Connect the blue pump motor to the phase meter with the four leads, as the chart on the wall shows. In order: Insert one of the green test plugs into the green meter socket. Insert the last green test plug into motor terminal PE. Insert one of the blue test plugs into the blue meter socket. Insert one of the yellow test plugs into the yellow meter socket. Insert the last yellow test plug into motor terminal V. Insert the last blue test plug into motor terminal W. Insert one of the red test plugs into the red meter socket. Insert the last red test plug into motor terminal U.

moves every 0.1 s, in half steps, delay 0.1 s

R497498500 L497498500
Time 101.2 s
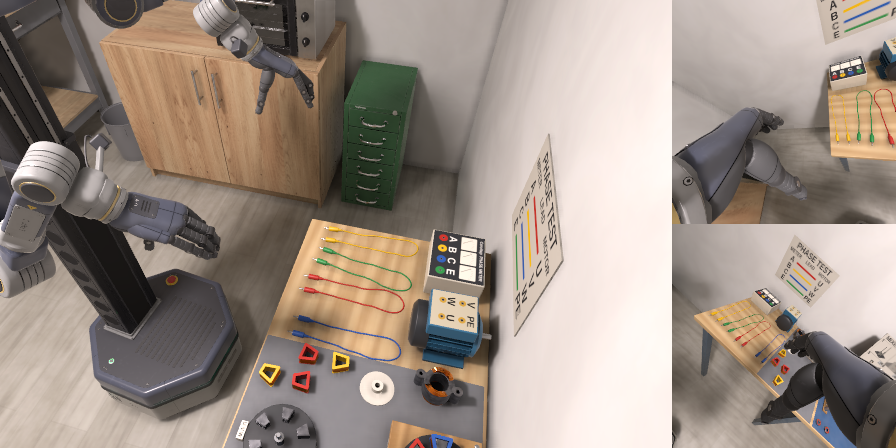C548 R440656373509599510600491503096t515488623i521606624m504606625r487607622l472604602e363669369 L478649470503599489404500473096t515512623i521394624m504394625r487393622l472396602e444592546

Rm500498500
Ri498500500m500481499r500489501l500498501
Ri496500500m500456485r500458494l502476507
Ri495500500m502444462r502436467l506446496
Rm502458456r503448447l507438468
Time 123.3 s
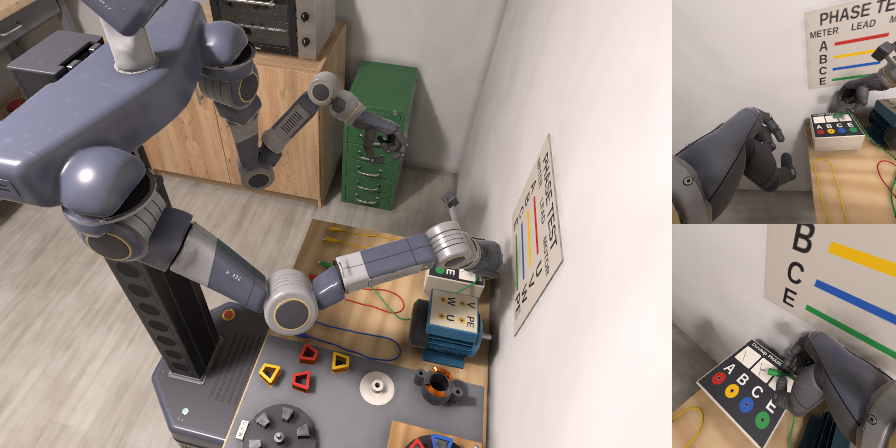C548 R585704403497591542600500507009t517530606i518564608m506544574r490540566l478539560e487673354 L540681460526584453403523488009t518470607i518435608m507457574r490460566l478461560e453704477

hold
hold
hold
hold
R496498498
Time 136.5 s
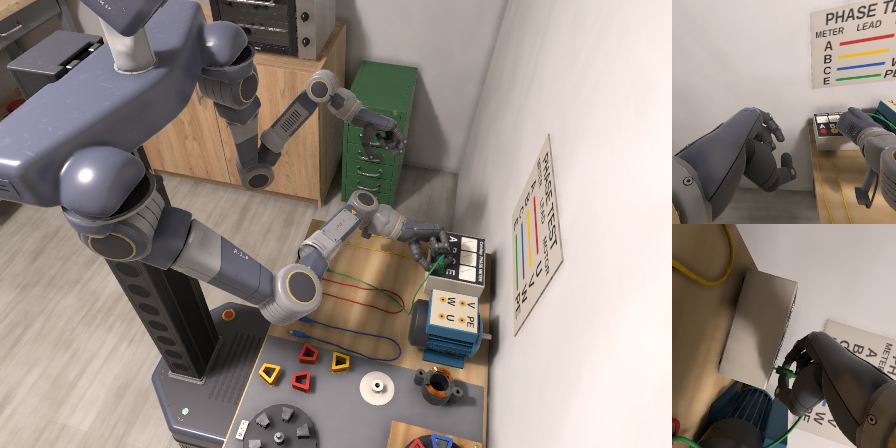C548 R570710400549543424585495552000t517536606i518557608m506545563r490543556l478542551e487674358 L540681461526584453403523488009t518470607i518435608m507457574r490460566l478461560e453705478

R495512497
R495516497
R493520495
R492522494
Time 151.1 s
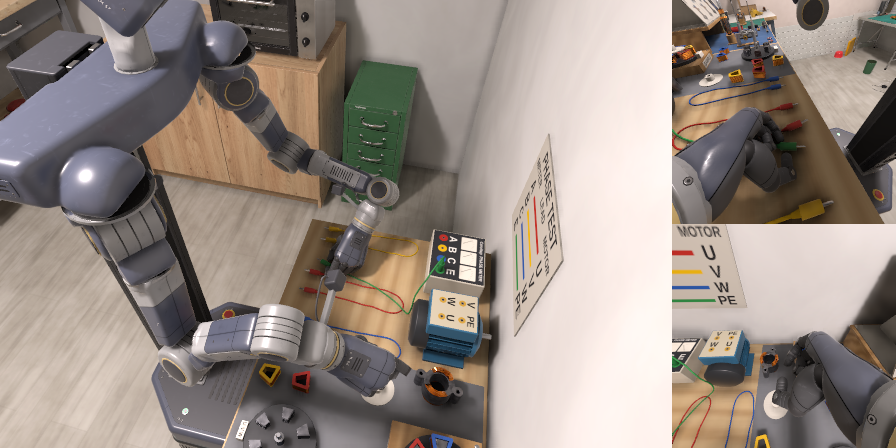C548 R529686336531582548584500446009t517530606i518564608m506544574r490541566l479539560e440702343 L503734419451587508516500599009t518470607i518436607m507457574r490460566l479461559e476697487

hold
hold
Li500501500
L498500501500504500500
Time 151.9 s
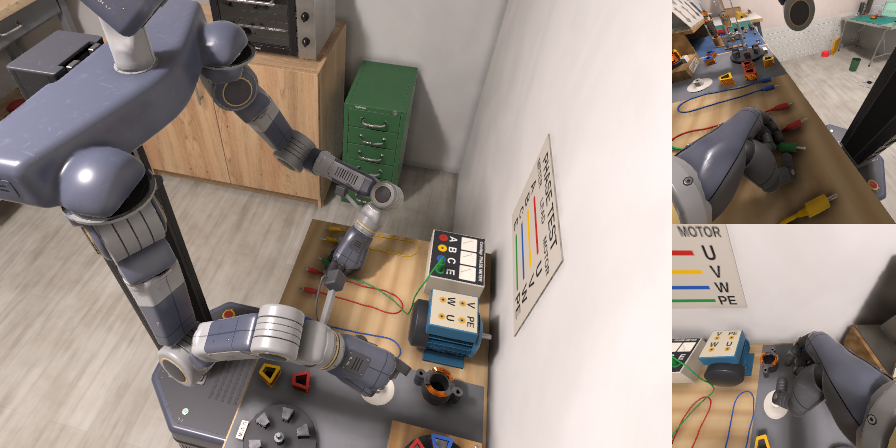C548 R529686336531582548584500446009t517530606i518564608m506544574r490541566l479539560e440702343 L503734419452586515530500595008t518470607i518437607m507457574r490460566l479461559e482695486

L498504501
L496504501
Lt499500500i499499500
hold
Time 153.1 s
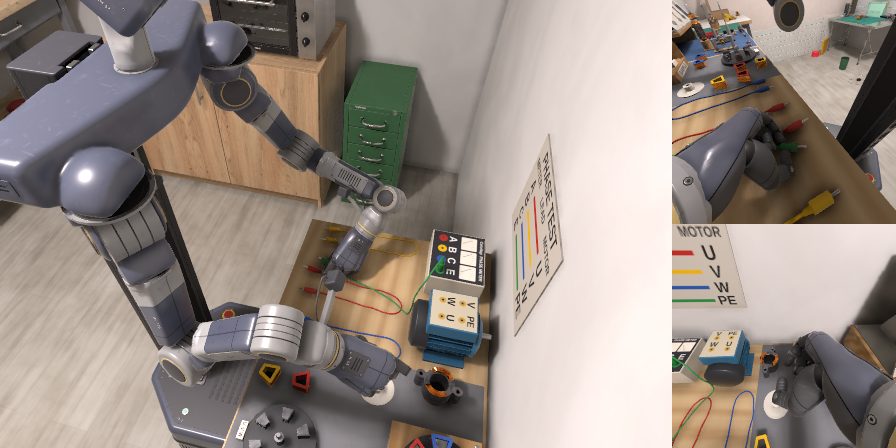C548 R529686336531582548584500446009t517530606i518564608m506544574r490541566l479539560e440702343 L503734419453586517533500594003t518466606i518440608m507457574r490460566l479461559e483694486

Lt502483491i503516490m500500497r500500497l501500497
Lt502480489i504519488m500500497
L498500501m500500497r500500497
L498494501t502482489i503517490m500500497r500500497l501499498
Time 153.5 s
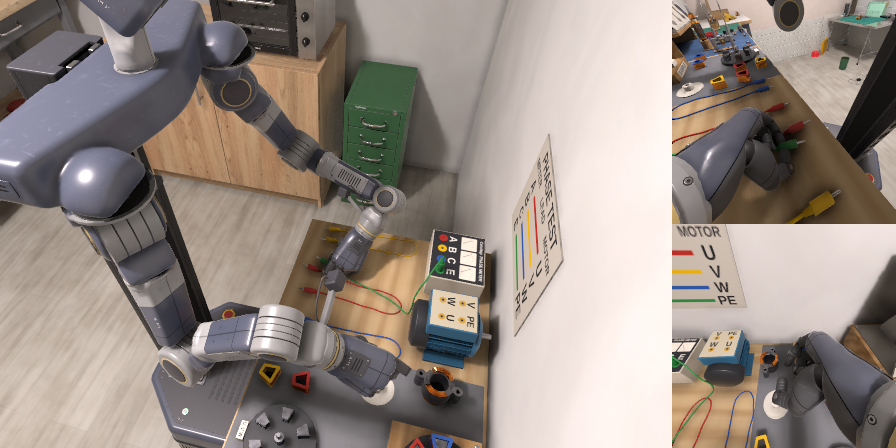C548 R529686336531582548584500446009t517530606i518564608m506544574r490541566l479539560e440702343 L503734419453586517534500594000t518464605i519443606m507457571r490460563l479461557e483694486

L500486503m500500497l501499498
L500476503m500500497r500500497l500500498
L498468501t502486492i503514493m500500497l500500498
L497464500t501491495i502510496m500500497r500500497l500500498
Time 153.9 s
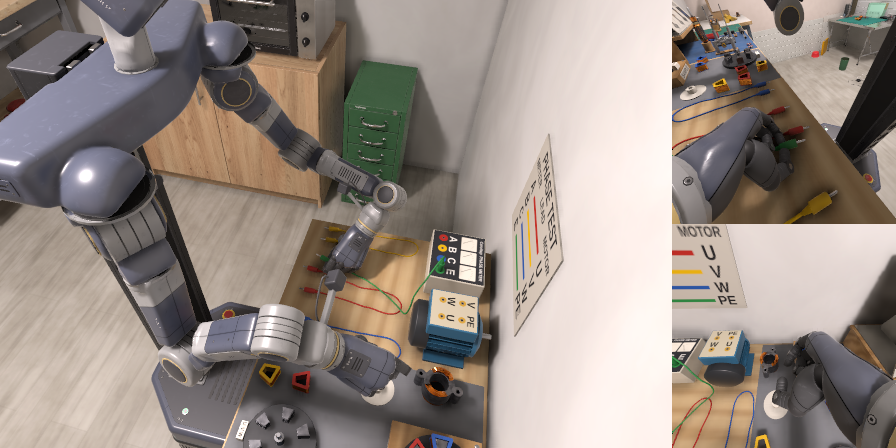C548 R529686336531582548584500446009t517530606i518564608m506544574r490541566l479539560e440702343 L503730419453586517533500594000t518463605i519442607m507457567r490460560l479460554e484694486

L497470500t501493496i502509496m500500497r500499497l500499498
L498484501t500492496m500500497l500499498
Lm500499498
Lr499499499l500499499
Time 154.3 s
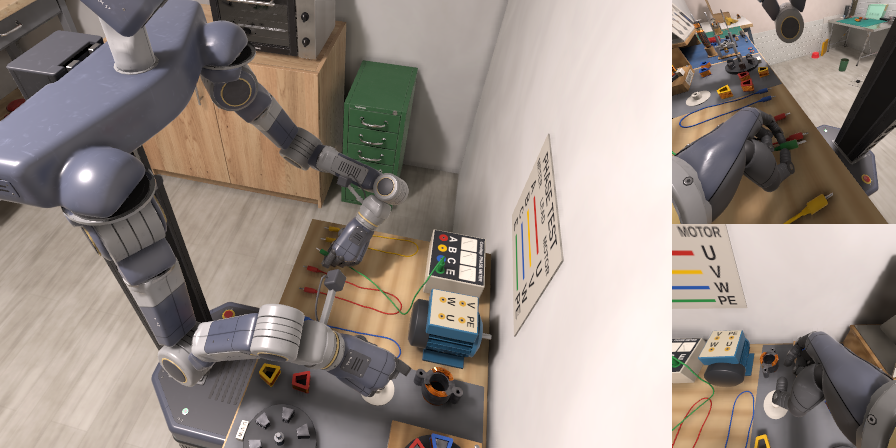C548 R529686336531582548584500446009t517530606i518564608m506544574r490541566l479539560e440702343 L503726419453586517533500594000t518464606i519442607m507456564r491459557l479459552e484693486

hold
L497492500499500498500
L500470497499502496500m500499499r500498499e514490507
L509446492497502490500
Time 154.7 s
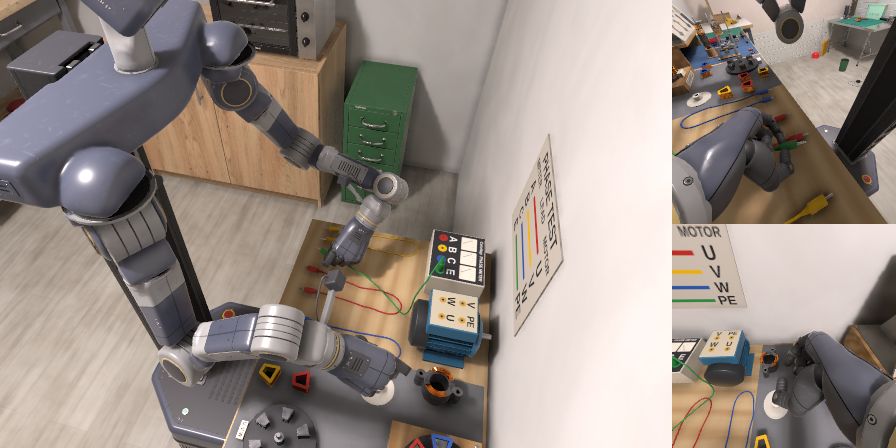C548 R529686336531582548584500446009t517530606i518564608m506544574r490541566l479539560e440702343 L503723419454587516534500594000t518464606i519442607m507455563r490458556l478458551e485693487

L523424481492502481500
L537412466487502469500
L548412454482502457500t501491495i501510495
L557420447478504453500t501488493i501512493
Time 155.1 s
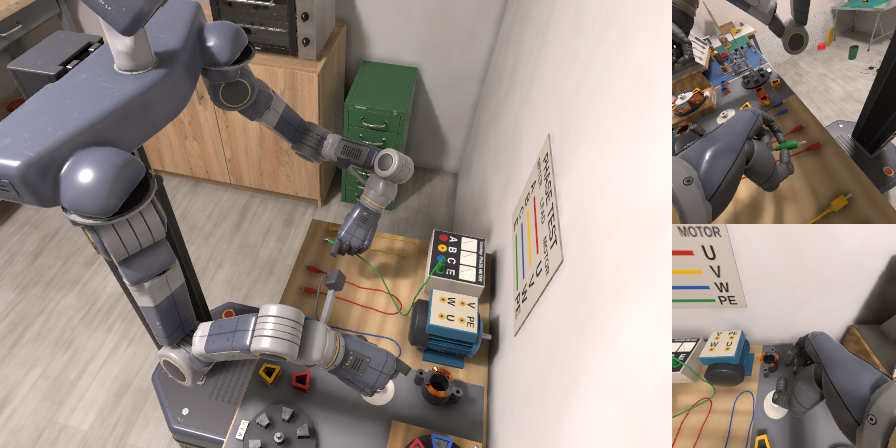C548 R529686336531582548584500446009t517530606i518564608m506544574r490541566l479539560e440702343 L512706412475597508535501594001t518464606i519442607m507455562r490457556l478458551e494687486

L564430443477504448500t502486492i502514492e548462488
L569440439476504447500t502484491i503515491e539468488
L572448437473504447500t503482489i504517489e528478484
L572454434472502445500t503480487i504518488e520486483
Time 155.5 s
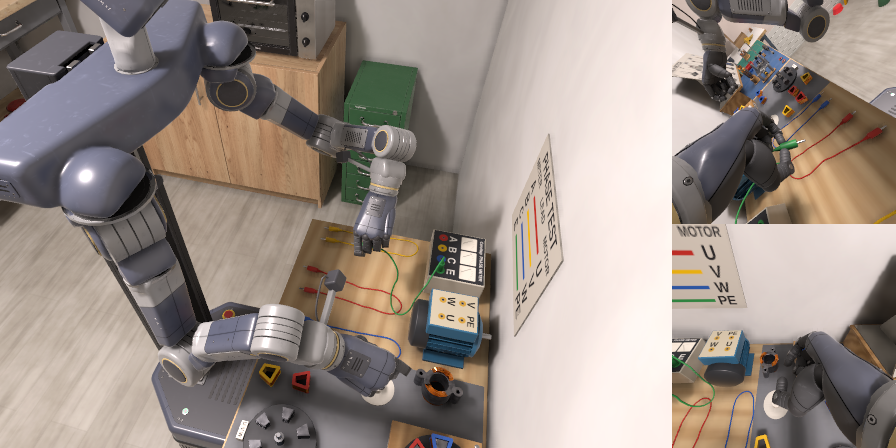C548 R529686336531582548584500446009t517530606i518564608m506544574r490541566l479539560e440702343 L529692397514599491540503592000t518464606i519443607m507455562r490457556l478458551e503680483

L575460434472502445500
L575466434473502447500t502481488
L578472431473502447500
L581476432470502446500
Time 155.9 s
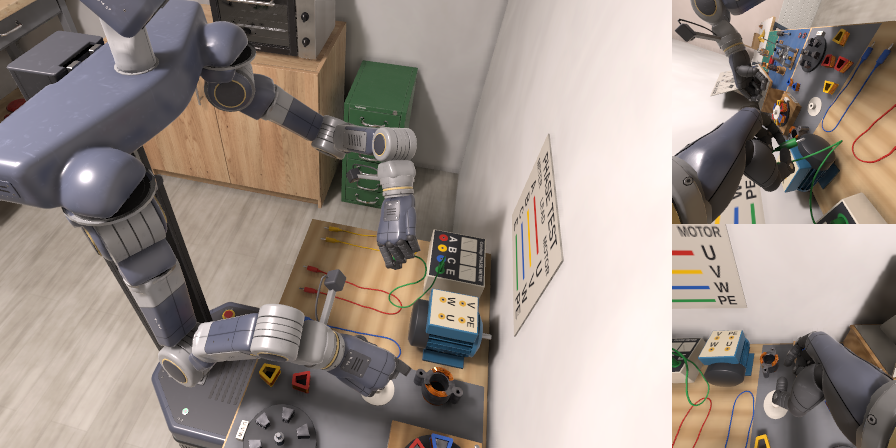C548 R529686336531582548584500446009t517530606i518564608m506544574r490541566l479539560e440702343 L548683381551581471543505590000t519463605i519443607m507455562r490457556l478458551e506679478

L581482432470500446500
L581494432473500452500
L578516434475500458500e496508467
L566536447482500466500
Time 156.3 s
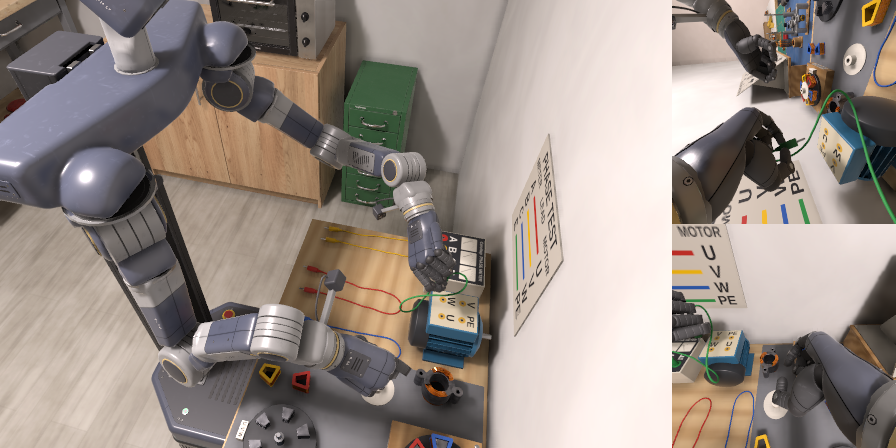C548 R529686336531582548584500446009t517530606i518564608m506544574r490541566l479539560e440702343 L567680365574551457546508589000t519463605i519443607m507455562r490457556l478458551e505681471

L541548471489500481500
L519544489495500491500
L506524498t502482489i504517489
L498508501t501486492i503514492l500499499
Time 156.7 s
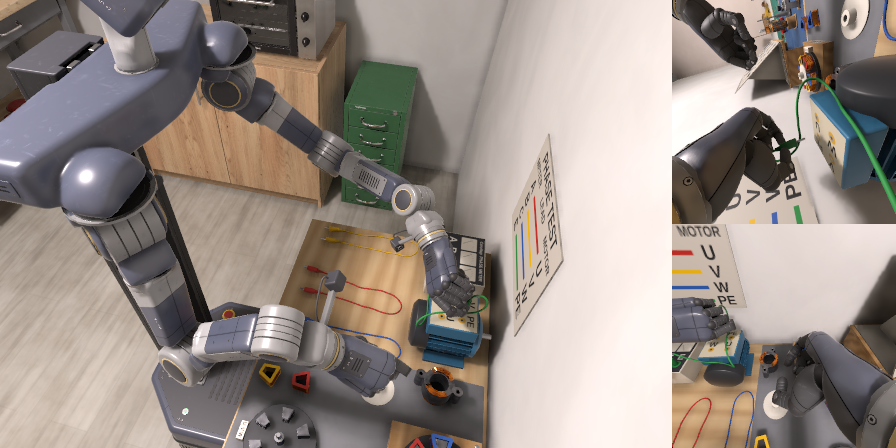C548 R529686336531582548584500446009t517530606i518564608m506544574r490541566l479539560e440702343 L573688360579542455547508588000t519463605i519443607m507455562r490457556l478458551e504682468

Lt500491495i502510495m500500499r500499499
Lt500492496i502508496
hold
Lm500500501
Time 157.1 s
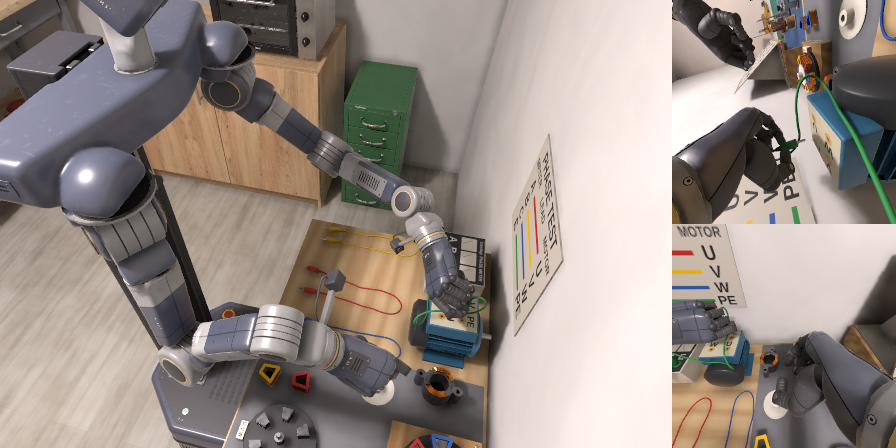C548 R529686336531582548584500446009t517530606i518564608m506544574r490541566l479539560e440702343 L573688360579542455547508588001t519464606i519442608m507455562r490456555l478457550e504682468

hold
hold
hold
Lr500501501l500501501
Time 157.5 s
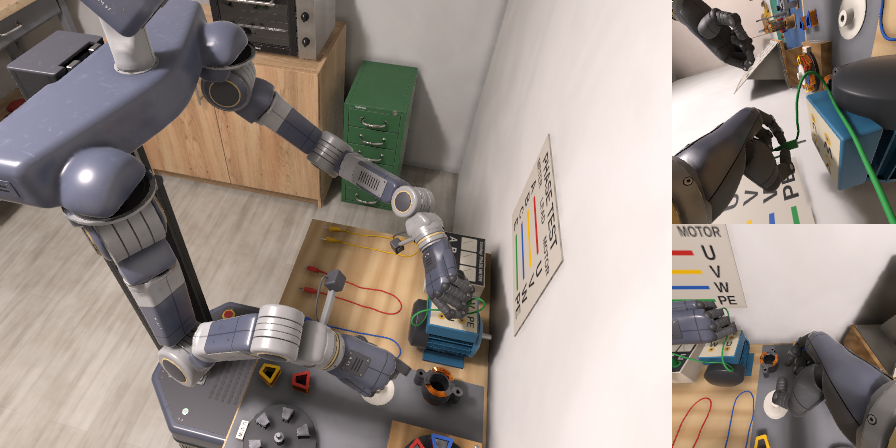C548 R529686336531582548584500446009t517530606i518564608m506544574r490541566l479539560e440702343 L573688360579542455547508588001t519464606i520442608m507455563r490457555l478458550e504682468

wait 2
L502508499
L503518495498500501500
L502518496
L502510499
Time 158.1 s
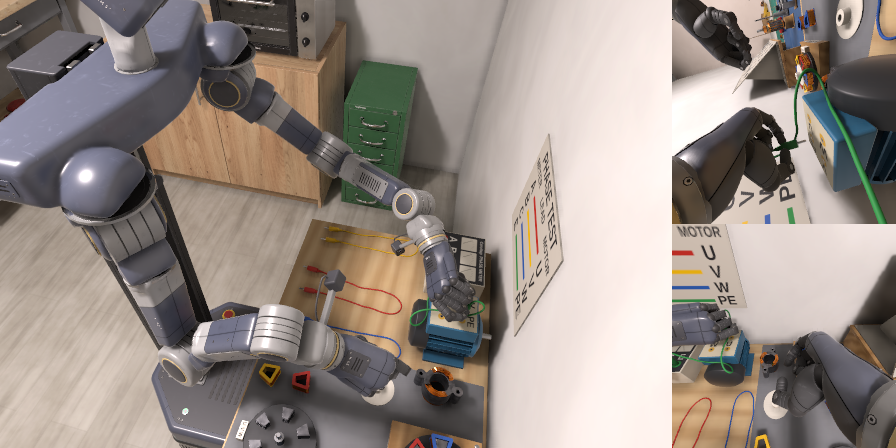C548 R529686336531582548584500446009t517530606i518564608m506544574r490541566l479539560e440702343 L574691359578542454547508588001t519464606i520442608m507455563r490457556l478458551e503683467

L498506501
L496504501
L497502503
L495502504
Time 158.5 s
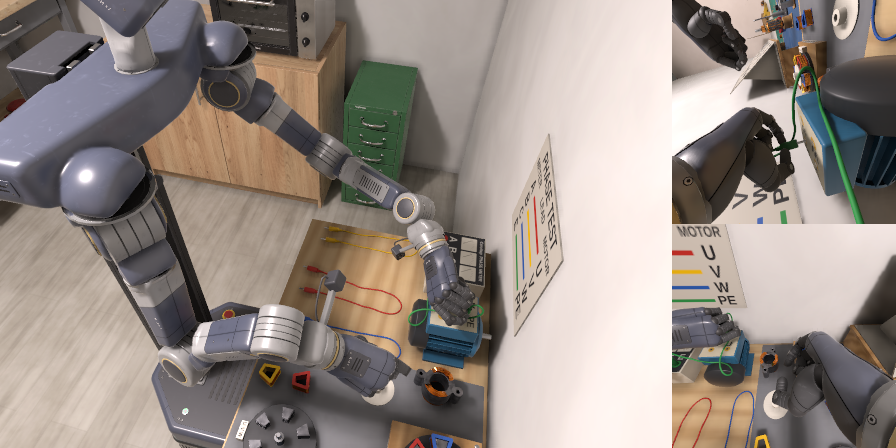C548 R529686336531582548584500446009t517530606i518564608m506544574r490541566l479539560e440702343 L574693359578542454547508588001t518464606i520442608m507455563r490457556l478458551e503683467

L495502507
L494502508t502490495i501510494
L494504508t502488494i501512493
L495504507t502486493i502514492
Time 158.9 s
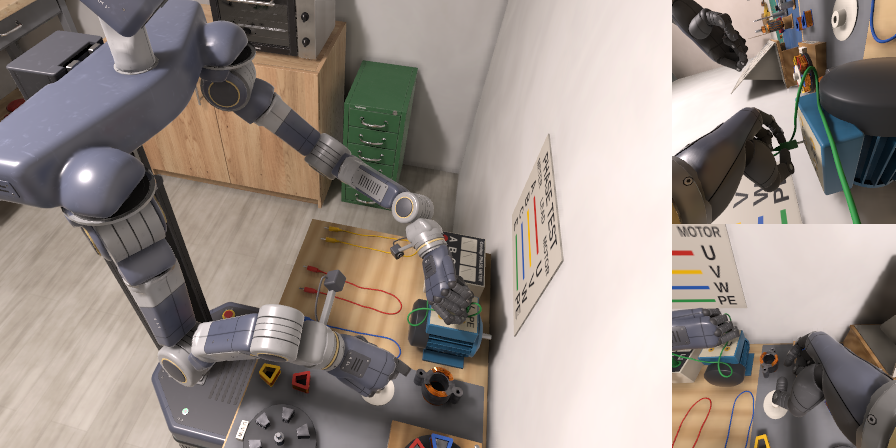C548 R529686336531582548584500446009t517530606i518564608m506544574r490541566l479539560e440702343 L573693360578542454547509588000t518464606i519442607m507455563r490457556l478458551e502684467

Lt503484491i503515491
Lt503482489i504516489
Lt503481488i504518488
hold
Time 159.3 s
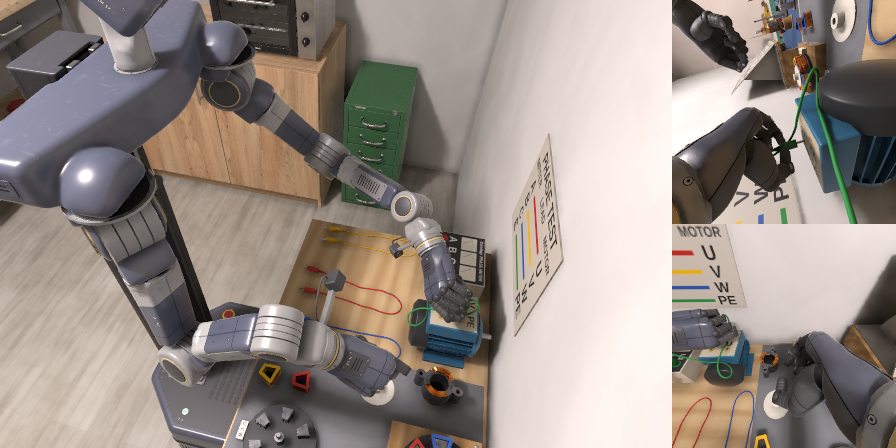C548 R529686336531582548584500446009t517530606i518564608m506544574r490541566l479539560e440702343 L573693361579542454547509588000t518464606i519443607m507455563r490457556l478458551e502684468

L497502503
L497494503
L497486503
L498480501t502482489i503516490
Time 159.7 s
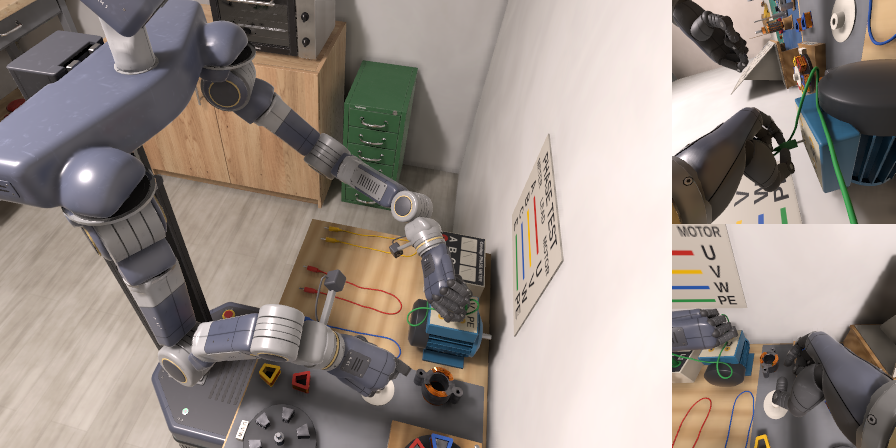C548 R529686336531582548584500446009t517530606i518564608m506544574r490541566l479539560e440702343 L573692361578542454547508588000t519464605i519443607m507455563r490457556l478458551e502684468

L498482501t501487492i502512493m500500499r499499499l501499499
Lt500491496i501508496
Lt500492496
Lt501491496
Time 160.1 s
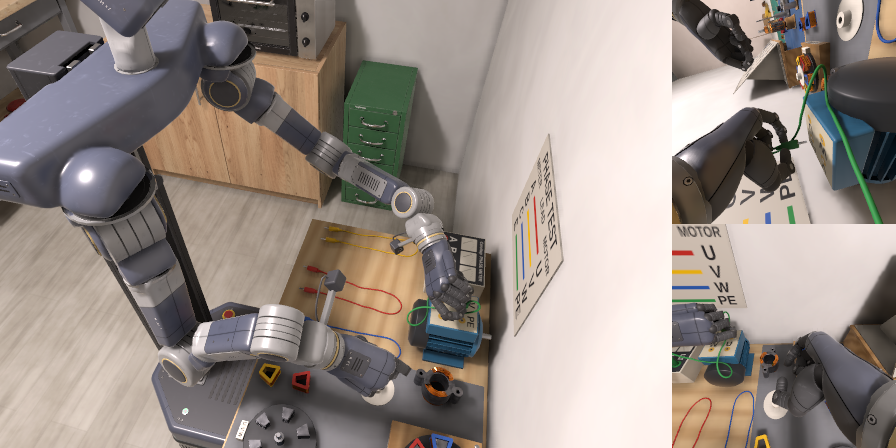C548 R529686336531582548584500446009t517530606i518564608m506544574r490541566l479539560e440702343 L573690361578542454547508588000t518464606i521443607m507455562r490456555l478457550e503683468

Ll500501501
hold
hold
L500504497
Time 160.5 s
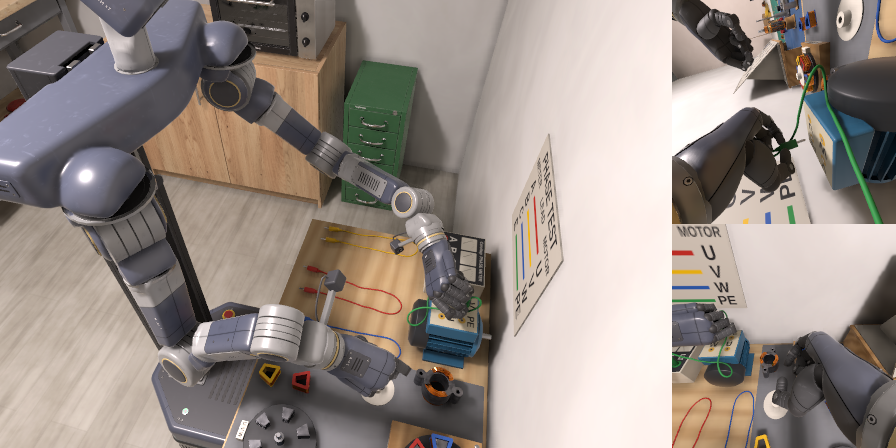C548 R529686336531582548584500446009t517530606i518564608m506544574r490541566l479539560e440702343 L573690361578542454547508588001t519464606i518442607m507455562r489456555l478458551e503683468

L502510493502500499500
L502510496
L499508498
L497506500
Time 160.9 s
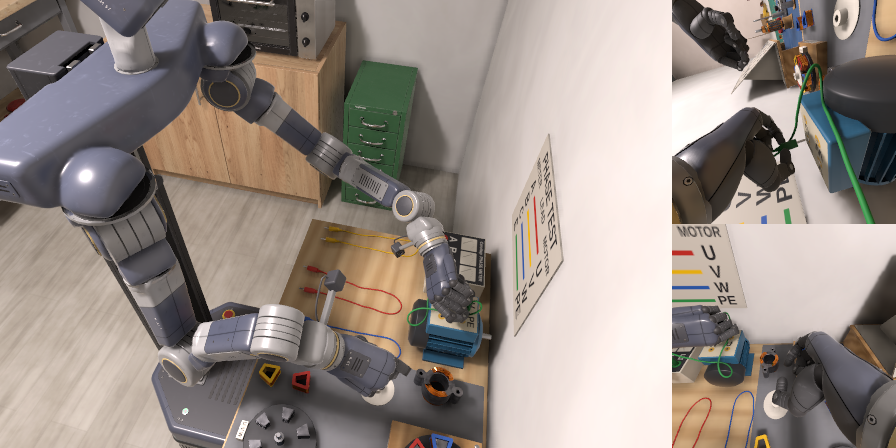C548 R529686336531582548584500446009t517530606i518564608m506544574r490541566l479539560e440702343 L574692360579542455547507588001t519464606i518442607m507455562r489456555l478458551e503683467

L498504501
L497502503
L496502501
L495502504
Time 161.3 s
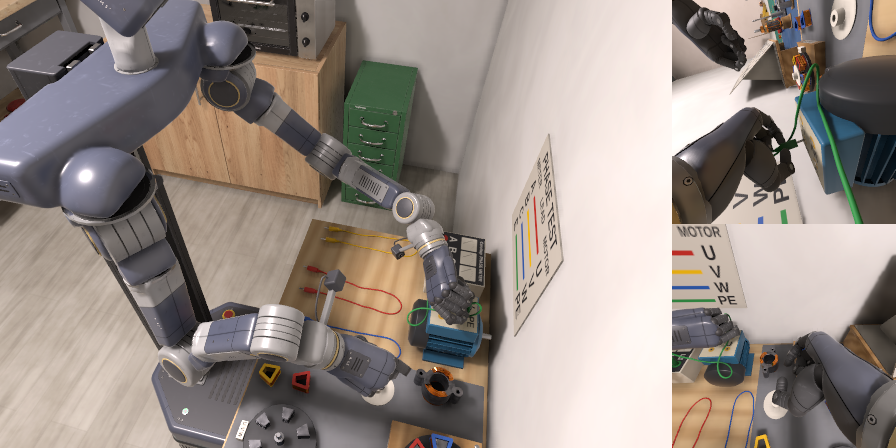C548 R529686336531582548584500446009t517530606i518564608m506544574r490541566l479539560e440702343 L574693360579542455547508588001t519464606i518442607m507455562r489456555l478458551e503684467

L495504504t502489494i502510495m500500501
L495504504t501487493i503513493
L495504504t501485491i503515491
Lt502483490i504517490
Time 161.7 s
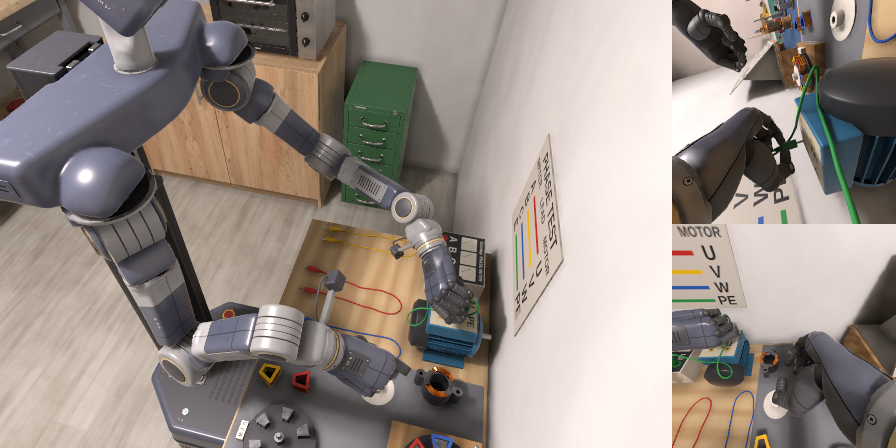C548 R529686336531582548584500446009t517530606i518564608m506544574r490541566l479539560e440702343 L573693360579542455547508588000t518464606i518443607m507455563r489456555l478458551e502684467

Lt502481488i504518488
Lt502480488i504519488
hold
hold
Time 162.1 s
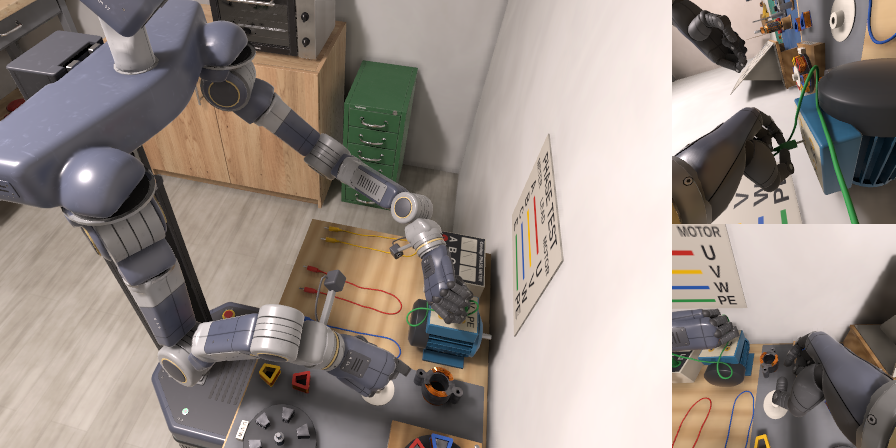C548 R529686336531582548584500446009t517530606i518564608m506544574r490541566l479539560e440702343 L573693360579542455547508588000t518464606i519443607m507455563r489456555l478458551e502684467

L496504501
L493504501
L495504504
L500504506
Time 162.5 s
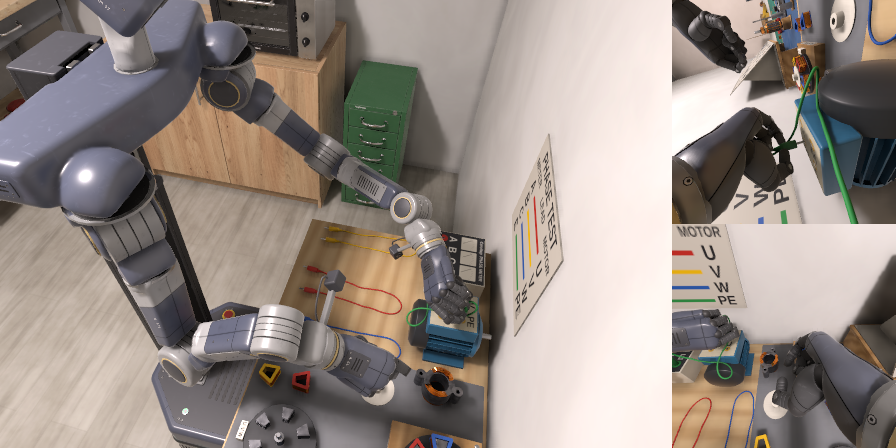C548 R529686336531582548584500446009t517530606i518564608m506544574r490541566l479539560e440702343 L573693360579542455547508588000t517463606i519443607m507455563r489456555l478458551e502684467

L503504503
L504504502
L501506502
L497506503
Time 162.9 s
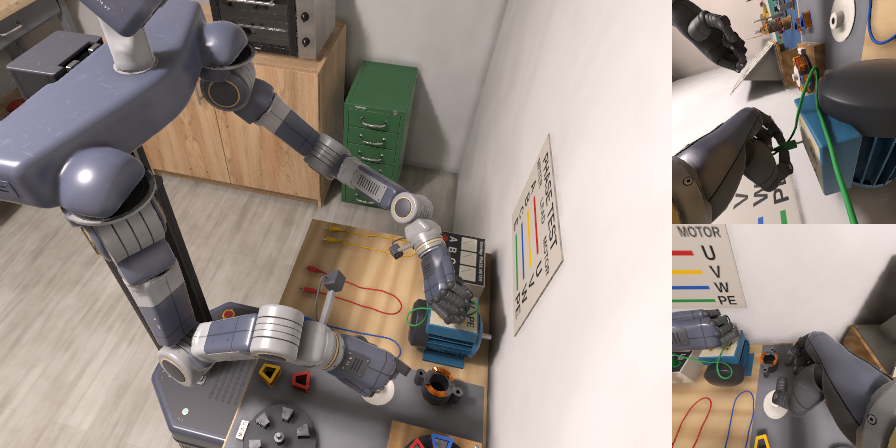C548 R529686336532582548584500446009t517530606i518564608m506544574r490541566l479539560e440702343 L573693360579542455547508588000t517463606i519443607m507455563r489456555l478458551e502684467

hold
hold
hold
L497496503
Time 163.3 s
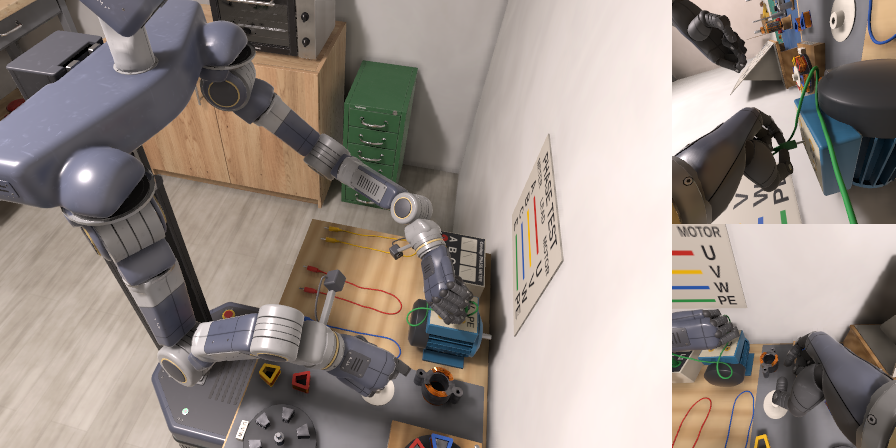C548 R529686336531582548584500446009t517530606i518564608m506544574r490541566l479539560e440702343 L573693360579542455547508588000t517463606i519443607m507455563r489456555l478458551e502684467

L497488503
L500484503
L500482503t502484490i503516490
L497488503t502488493i502512493m500500499l500499499
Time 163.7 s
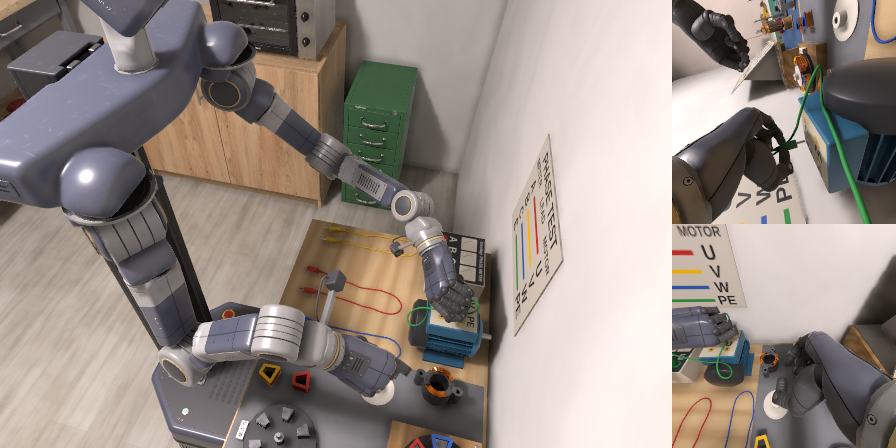C548 R529686336531582548584500446009t517530606i518564608m506544574r490541566l479539560e440702343 L573691360579542455547508588000t517463606i519443607m507455563r489456555l478458551e503683467

Lt501491495i501509495
hold
Ll501500500
hold
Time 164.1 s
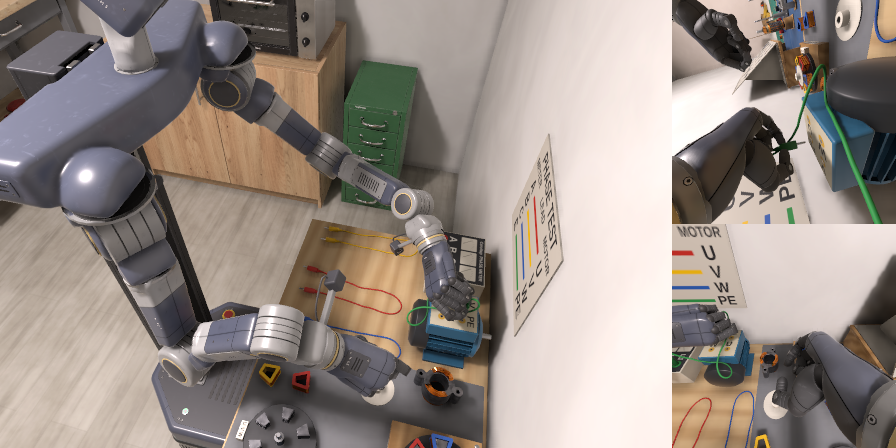C548 R529686336531582548584500446009t517530606i518564608m506544574r490541566l479539560e440702343 L573690360579542455547507588000t517464606i518443607m507455562r489456555l477457550e503683467

L497498500
L499502496
L501508492
L500510494
L499508498
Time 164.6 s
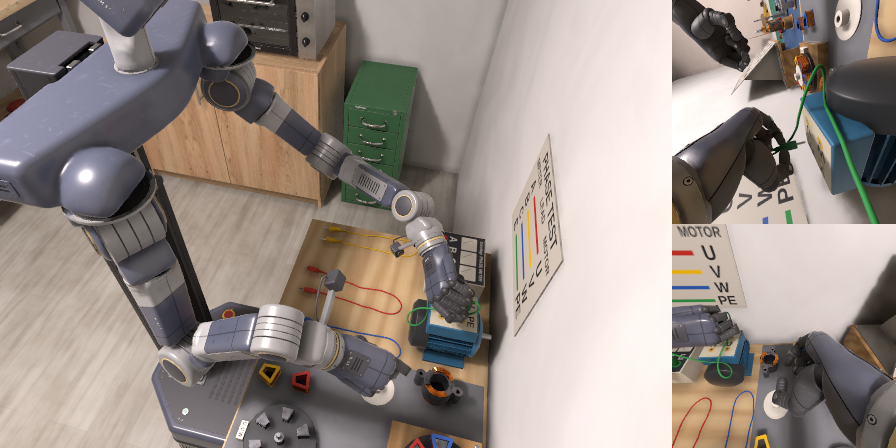C548 R529686336531582548584500446009t517530606i518564608m506544574r490541566l479539560e440702343 L573691359579542455547507588000t517464606i518443607m507455562r489456555l478458550e503683466

L497506503
L497504503
L497504503
hold
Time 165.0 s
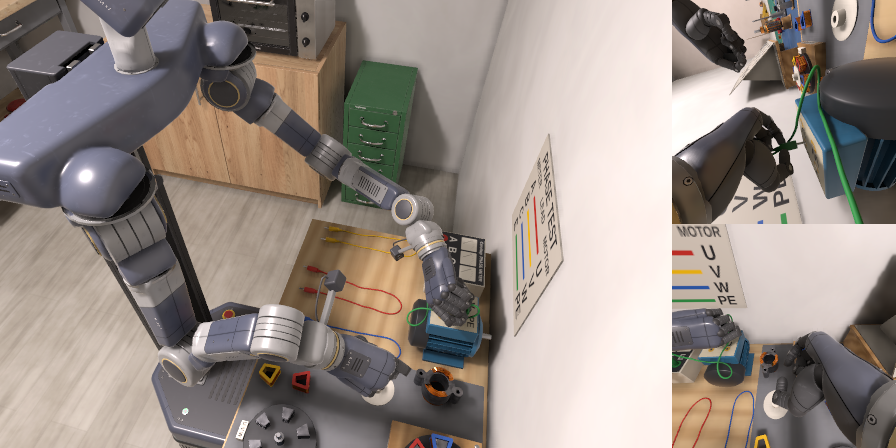C548 R529686336531582548584500446009t517530606i518564608m506544574r490541566l479539560e440702343 L573693359579542455547507588000t517464606i518443607m507455562r489456555l478458550e502684466

L498502504
L498502507
hold
Lt502489495i502511495m500500501r500500501l500501501
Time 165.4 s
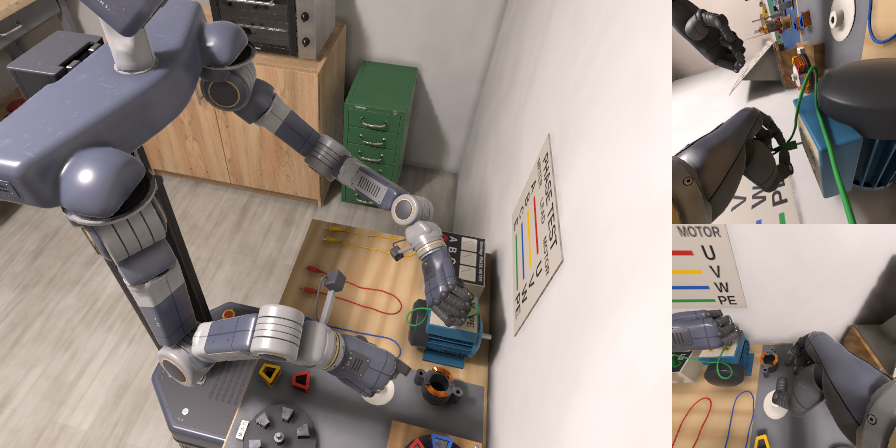C548 R529686336531582548584500446009t517530606i518564608m506544574r490541566l479539560e440702343 L573693359579542455547508588000t517464606i518443607m507455562r489456555l478458550e502684466

Lt502487493i502513493
Lt502485492i503514492
Lt503481488i503518488l501500500
Lt504477484i500523483
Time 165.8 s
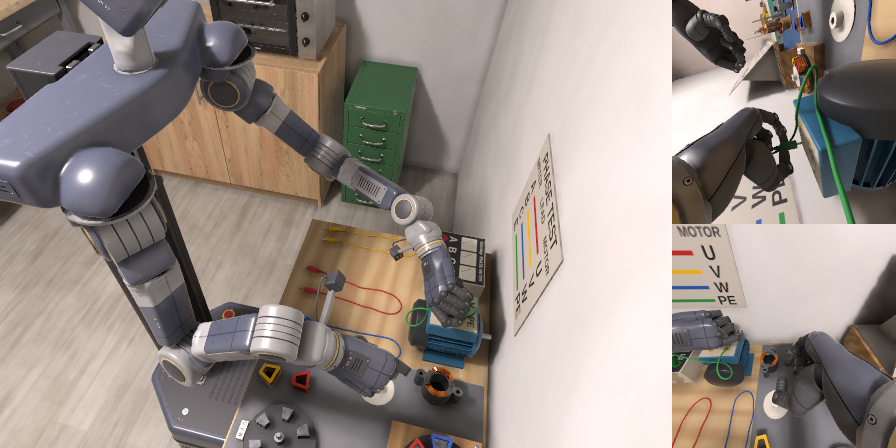C548 R529686336531582548584500446009t517530606i518564608m506544574r490541566l479539560e440702343 L573694359579542455547508588000t516463606i522442608m507455563r490456556l477458551e502684466

L498502504
L497504503t504481488i504519487m500500499r500500499l500499499e504496505
L498508504t504485492i503515491m500499498r500500498
L501512504t504485491i503516490m500500499r500500499
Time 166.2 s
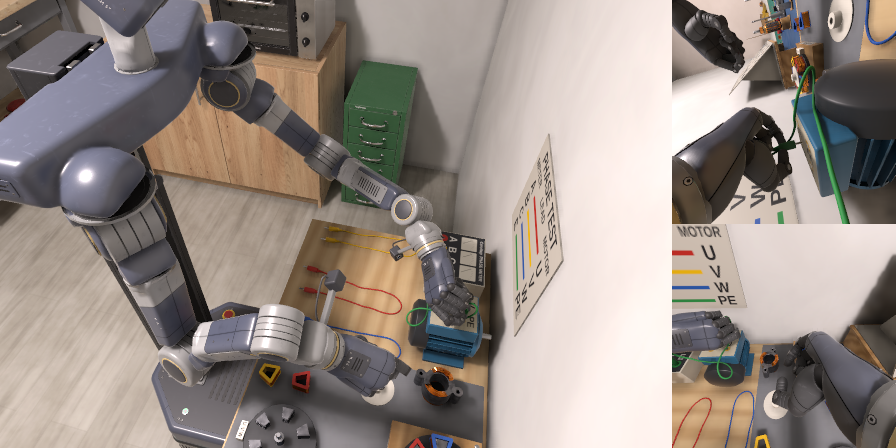C548 R529686336531582548584500446009t517530606i518564608m506544574r490541566l479539560e440702343 L573694360579542455547508588000t515463605i519443608m507455562r490456556l478458550e502684467

L501514504t505482489i504518488
L501518504t505480487i505520486m500501501l501501501
L501518504t505478485i505522484
L500520506501500502500t506476483i506524482
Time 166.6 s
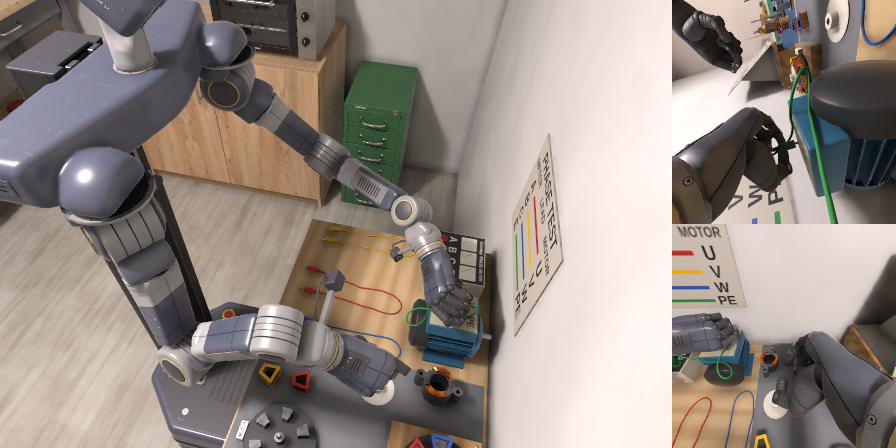C548 R529686336532582548584500446009t517530606i518564608m506544574r490541566l479539560e440702343 L573696360579542454547508588000t516463605i518442608m507455562r490456555l478458550e502684467

L501522507t506476483
L501526507
L501528507
L501530507
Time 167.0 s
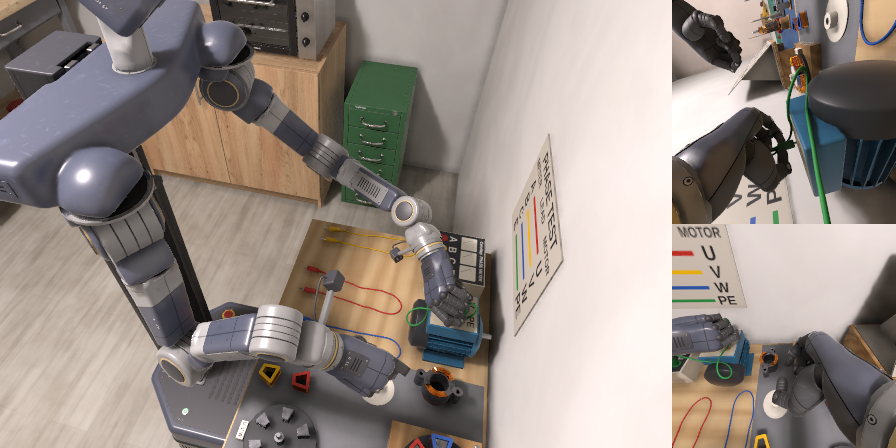C548 R529686336532582548584500446009t517530606i518564608m506544574r490541566l479539560e440702343 L574696360579541454547509588000t515462605i518442608m507455562r490456555l478458551e501685467

hold
L501520504
L497506503
L496498498
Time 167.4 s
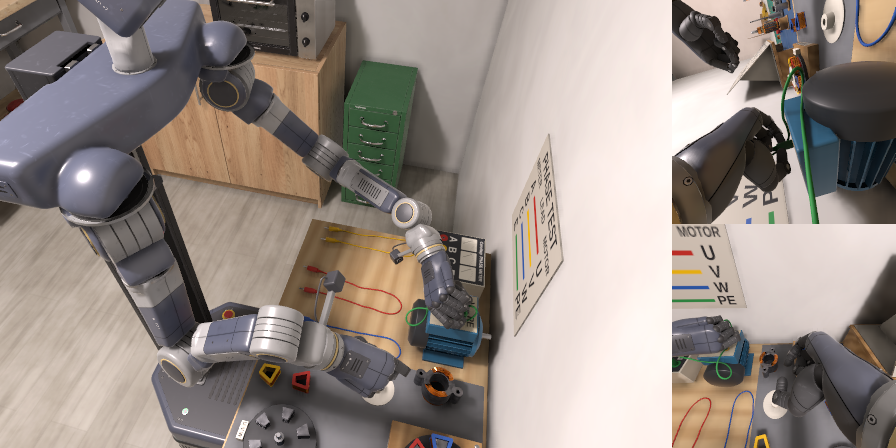C548 R529686336531582548584500446009t517530606i518564608m506544574r490541566l479539560e440702343 L574697360578542455547508588000t515462604i518442608m507455562r490456555l478458551e501685467

L495492497
L495492497
Lt505477485i505524483
hold
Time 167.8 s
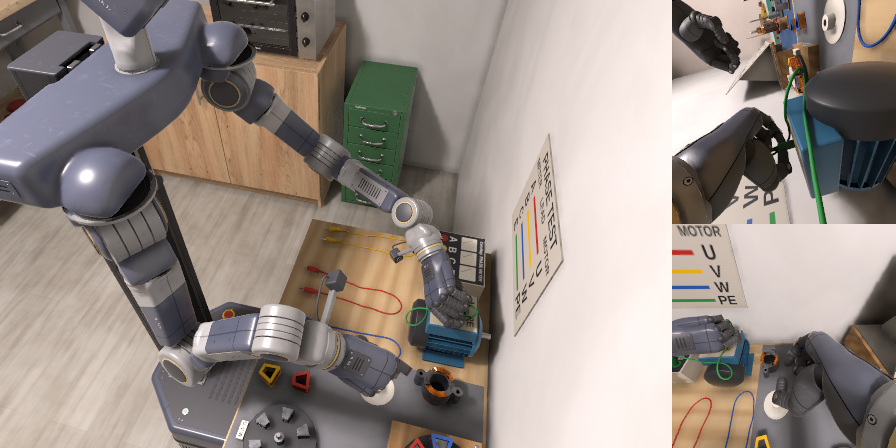C548 R529686336531582548584500446009t517530606i518564608m506544574r490541566l479539560e440702343 L574697360578543455546508588000t516462605i518442608m507455562r490456555l478458551e502685467

Lt506476483i506525482
Li505525481
Lm500500501r500500501
L497496500t505482488i504518487m500501503r500502502l500501501
Lt503496498i501505495m500502507r500501503l501502505
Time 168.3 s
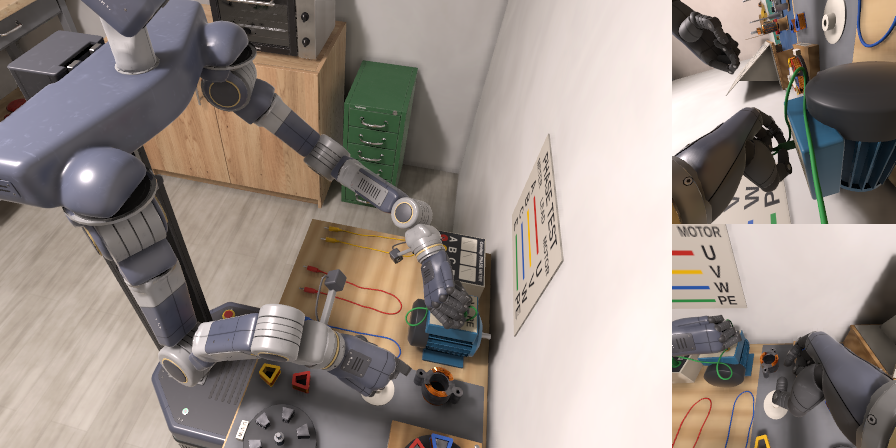C548 R529686336531582548584500446009t517530606i518564608m506544574r490541566l479539560e440702343 L573697360578542455547508588000t516463605i519443608m507455563r490457556l478458551e502685467

L496498501t502506502i499494500m500501507r500504507l501502507
Lt502507502i499492500m500500506r500502508l501501507
L496502501t501507502i498492500m499499506
L494502502t500504500i499496500r500499503
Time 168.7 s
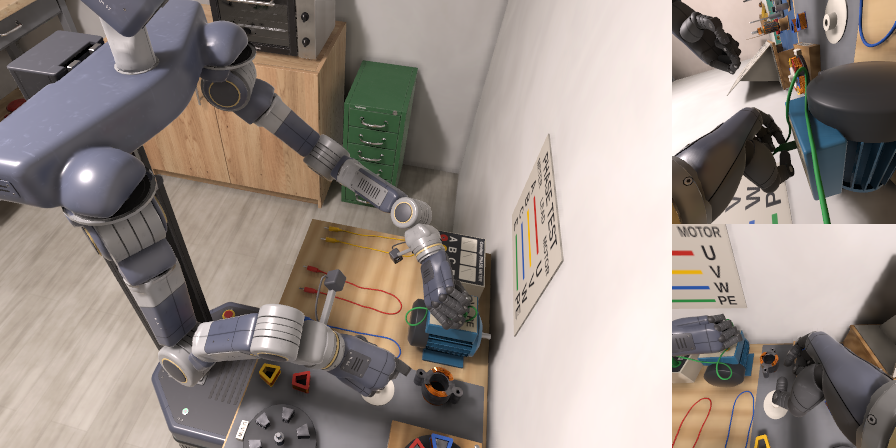C548 R529686336532582548584500446009t517530606i518564608m506544574r490541566l479539560e440702343 L573696359578542455547508588007t518469607i518437608m507457571r490460564l479461558e501685467

L481492511t500501499i500499500r500500502l500500501
L466474521500498503500t500499499i500501500m500500501r500500501
L461440522505498509500
L463412518511498519500
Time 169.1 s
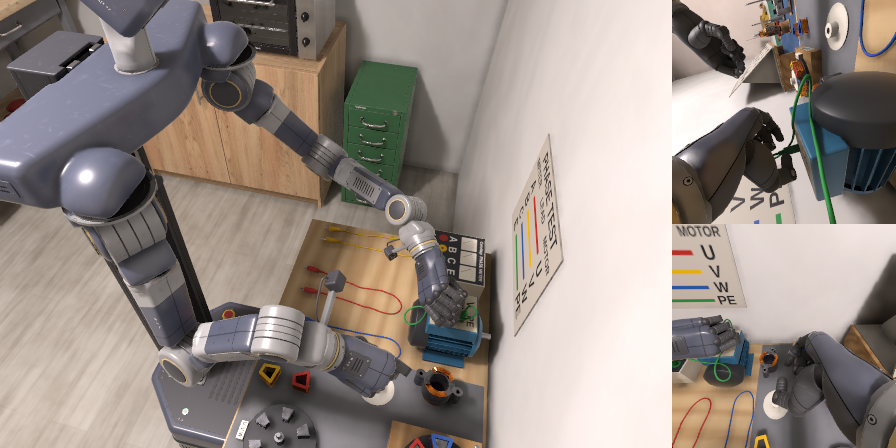C548 R529686336531582548584500446009t517530606i518564608m506544574r490541566l479539560e440702343 L568693362578544455546508588010t518471606i518435608m506456574r490460566l478461560e500686470

L456416513518498534500
L445440510523496546500
L425470511527494551500
L409494516528492555500e530462485
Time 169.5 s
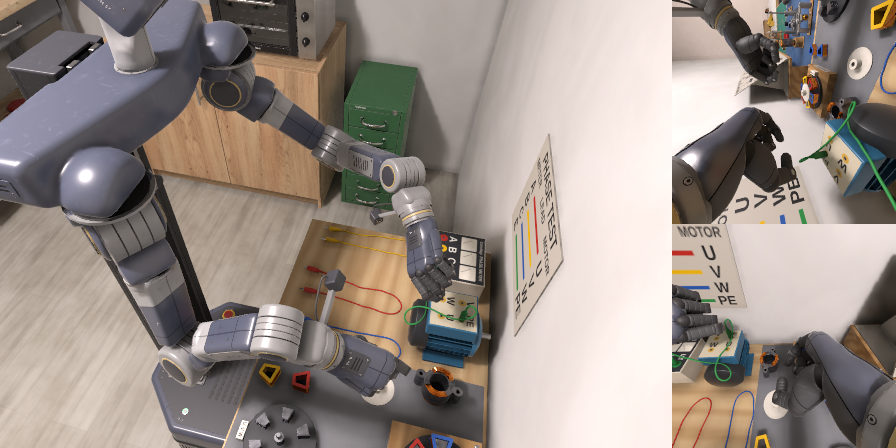C548 R529686336531582548584500446009t517530606i518564608m506544574r490541566l479539560e440702343 L557678365564569466542507591010t518470606i518435608m506456574r490460566l478461560e509676468

L402514520526492556500e518476487
L402530520525492557500e506492485
L403546519523492559500e496506485
L409556519523492559500
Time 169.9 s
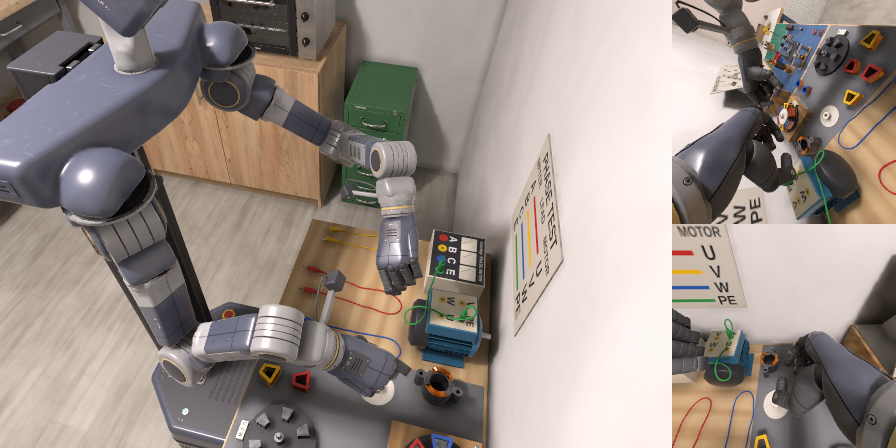C548 R529686336532582548584500446009t517530606i518564608m506544574r490541566l479539560e440702343 L535684370530594485534504594009t518470606i518435608m506456574r490460566l478461560e511673465

L412568519522492560500
L416578518521492559500
L420586517518492555500
L425592516515492552500
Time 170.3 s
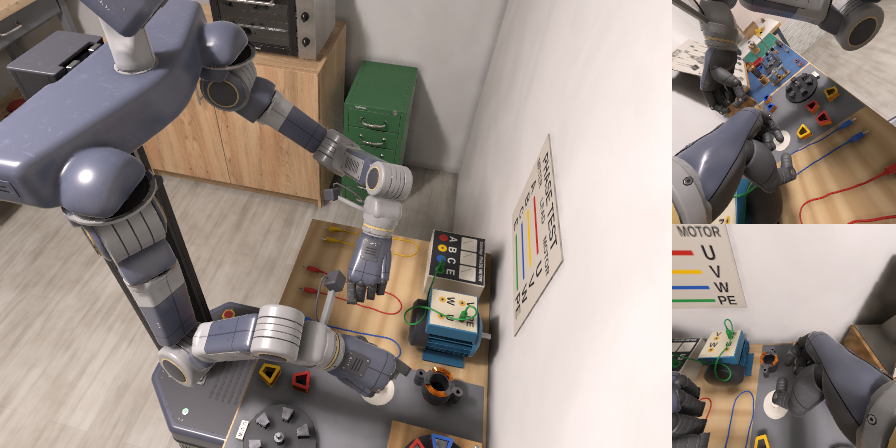C548 R529686336531582548584500446009t517530606i518564608m506544574r490541566l479539560e440702343 L514700375487599502526502596009t518470606i518435608m506456574r490460566l478461560e504682464

L430596517513494547500
L439592515511494541500
L455576512508496528500e467528507
L470554507503498513500e480516507
